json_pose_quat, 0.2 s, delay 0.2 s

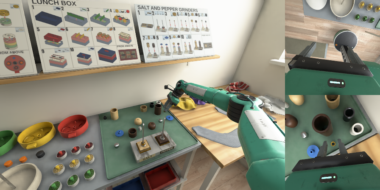R 738 -459 37, 16 47 -87, 94 -34 -1, 36. L 335 382 336, 0 0 -100, 0 -100 0, 110. Base. Head -22 30. Camera 138 -34 566, 80 -32 -50, -37 -93 0
{"right": {"position": [0.738, -0.459, 0.037], "rotation": [0.150, -0.791, -0.556, -0.209], "gripper": 0.036}, "left": {"position": [0.335, 0.382, 0.336], "rotation": [0.001, 1.000, 0.001, -0.001], "gripper": 0.110}, "base": [0.000, 0.000, 0.000], "head": [-0.382, 0.524]}

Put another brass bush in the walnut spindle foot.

{"right": {"position": [0.737, -0.457, 0.019], "rotation": [0.147, -0.790, -0.556, -0.210]}, "head": [-0.382, 0.525]}
